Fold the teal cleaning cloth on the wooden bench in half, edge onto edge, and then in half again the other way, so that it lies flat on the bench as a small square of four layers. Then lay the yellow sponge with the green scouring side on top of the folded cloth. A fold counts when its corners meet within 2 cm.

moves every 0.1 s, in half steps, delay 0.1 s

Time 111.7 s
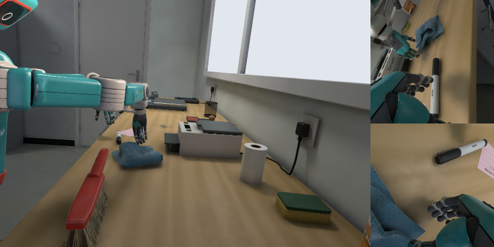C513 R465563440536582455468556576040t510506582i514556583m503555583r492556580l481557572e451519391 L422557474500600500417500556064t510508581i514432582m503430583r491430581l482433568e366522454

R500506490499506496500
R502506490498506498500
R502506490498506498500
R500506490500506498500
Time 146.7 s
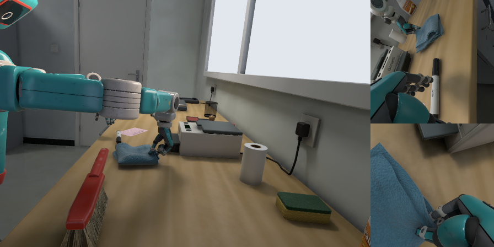C513 R480564415443579478574561528001t510522583i511537584m504529548r493527543l486526539e465518368 L422557474500600500417500556064t510508581i514432582m503430583r491430581l482433568e366522454

Rt500511497i501491497
Rt501517494i503484494m500500499r500500499l500500499
Rt502522490i504479490m500500498r500500498l500500498
Rt502521491l501500498
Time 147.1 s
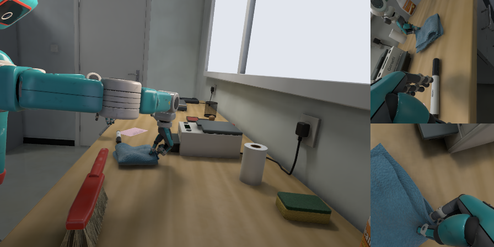C513 R480564415443579478574561528000t510524583i511536584m504529548r493527543l486526539e465518368 L422557474500600500417500556064t510508581i514432582m503430583r491430581l482433568e366522454

R498500498m500500498r500500498
Rm500500498r500500498l501500498
Rm500500498
R498500500m500500498r500500498
Rm500500498l500500498
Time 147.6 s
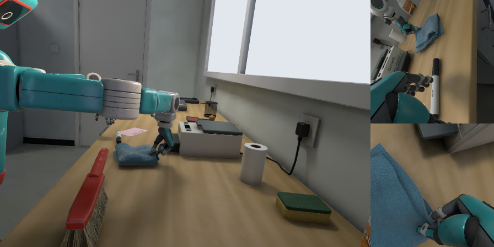C513 R480564415443579478574561528000t511525583i511536583m504529545r493526540l486526536e465518368 L422557474500600500417500556064t510508581i514432582m503430583r491430581l482433568e366522454

R498500498m500500498r500500498
Rm500500498
R498498498r500501499l500501499
R498498498
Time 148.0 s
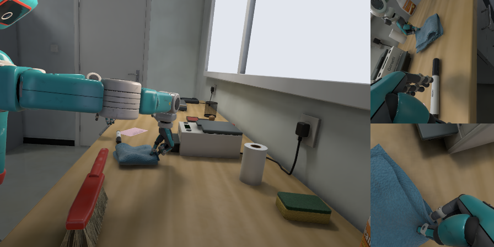C513 R481564415443579478574561528000t511525583i511536583m504529542r493526538l486526534e464518368 L422557474500600500417500556064t510508581i514432582m503430583r491430581l482433568e366522454

R498500498
Rr500501499l500501500
hold
hold
Rr500501500
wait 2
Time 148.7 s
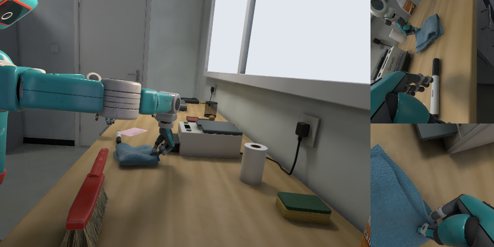C513 R481565415443579478574561528000t511525583i511536583m504529542r494528537l486527534e464518369 L422557474500600500417500556064t510508581i514432582m503430583r491430581l482433568e366522454

R499494496
R499492494
R500492490
R500492488
R500494488
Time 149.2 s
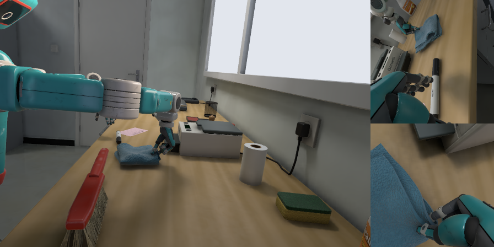C513 R481564414443579478574561528000t511525583i511536583m504529542r494529537l486527534e465518368 L422557474500600500417500556064t510508581i514432582m503430583r491430581l482433568e366522454

R502496488
R502498488t501521491
R500500488
hold
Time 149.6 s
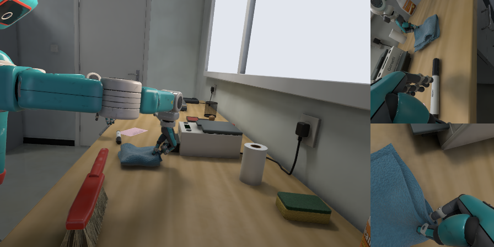C513 R483563412443579478574561528000t511525583i511536583m504529542r494529537l486527534e465517366 L422557474500600500417500556064t510508581i514432582m503430583r491430581l482433568e366522454

hold
hold
R496498499500502500500t501518492i503483492
R494496501t500507497i501494497m500500503r500500501l500500502
R496496501500504500500t499494499i499507499m500500505r500499503l500499502
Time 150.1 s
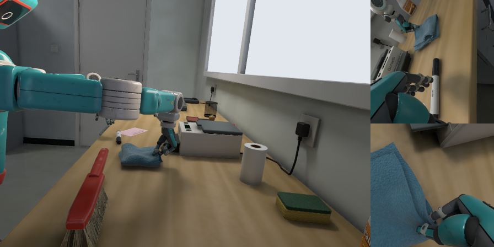C513 R483563411442579478574562528000t511525583i511536583m504529542r494529537l486527534e465517365 L422557474500600500417500556064t510508581i514432582m503430583r491430581l482433568e366522454

R496498499500504500500t499490499i499511499m500501505r500499504l501499505
R496500499500504500500t499489499i499511499l500499504
R496500501500506500500m500500501
R495500503t500497500i500503500m500500501r500500501l500500501
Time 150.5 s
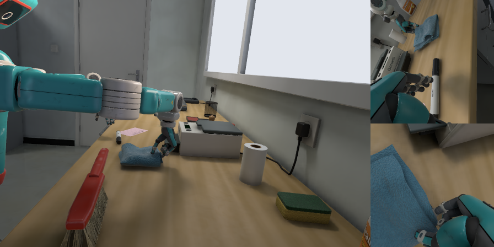C513 R483563412442579480574562526011t510517582i510545582m504530547r494528541l486526538e465517366 L422557474500600500417500556064t510508581i514432582m503430583r491430581l482433568e366522454

R495500505500504500500r500500501
R494500509500506498500i500499500m500499501r500500501
R494498511m500499501
R493498513500504500500t500501500
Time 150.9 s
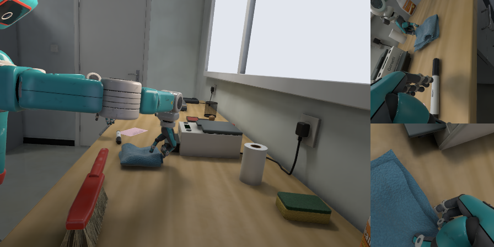C513 R482563414441579482576561523016t510513582i510548582m504530548r494528542l486526539e465518367 L422557474500600500417500556064t510508581i514432582m503430583r491430581l482433568e366522454

R493498513500506500500
R492498513
R492498513500504500500
R492500511500506500500
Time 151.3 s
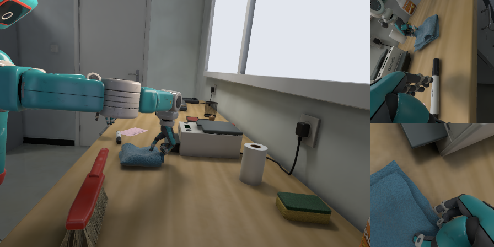C513 R482563417441579484576561520014t510514582i510548582m504529549r494528542l486526539e464518371 L422557474500600500417500556064t510508581i514432582m503430583r491430581l482433568e366522454

R492500509
R493498505
R494498501
hold
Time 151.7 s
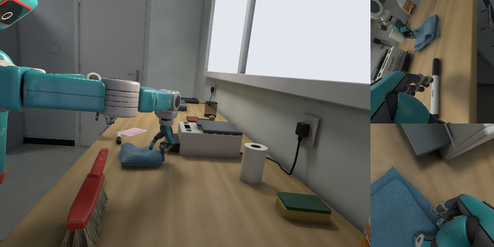C513 R481563420440579486577562518014t510514582i510548582m504529549r494528542l486526539e463518373 L422557474500600500417500556064t510508581i514432582m503430583r491430581l482433568e366522454

hold
R496498497t500505500i500496500r500499501
R498496498
Rt500505500i500496500
R496498497t500504500i500496500
